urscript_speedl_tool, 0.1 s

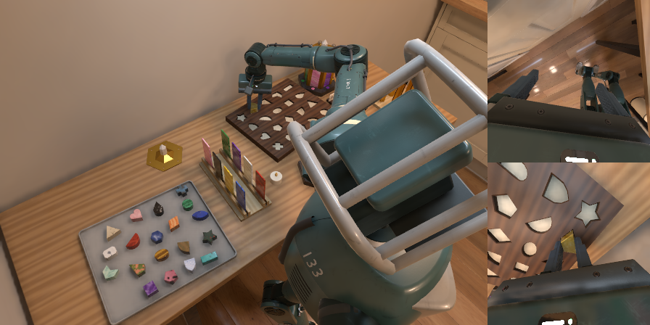R 40 881 958, -1 100 0, -100 -1 5, 23. L -110 690 -55, 0 100 0, 10 0 99, 110. Base. Camera 922, 0 78 62, 100 0 0

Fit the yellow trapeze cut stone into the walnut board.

speedl(in_tool([0.000, 0.000, 0.015, 0.00, 0.00, 0.00]), a=5) # right
rq_move(178) # right
speedl(in_tool([0.000, 0.000, 0.000, 0.00, 0.00, 0.00]), a=5) # left
rq_move(0) # left
set_base([0.000, 0.000, 0.00])
